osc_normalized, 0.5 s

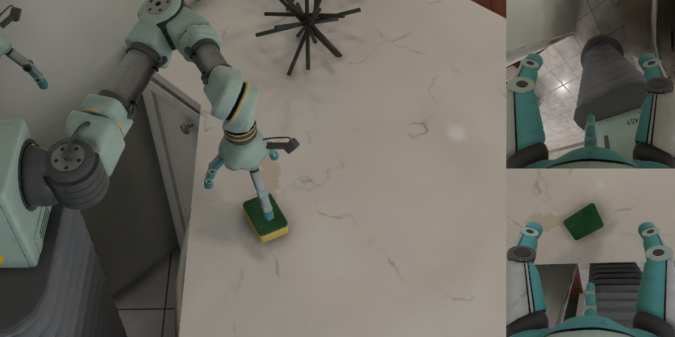R 149 -507 157, 3 -4 -100, -83 55 -5, 142, tips 0 -82 147, 71 41 147, -71 41 147. L 314 -15 287, 0 0 -100, 0 -100 0, 142, tips 0 82 147, 71 -41 147, -71 -41 147. Camera -884 -633 1424, 64 7 -76, 3 -100 -7

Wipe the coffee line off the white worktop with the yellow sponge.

done
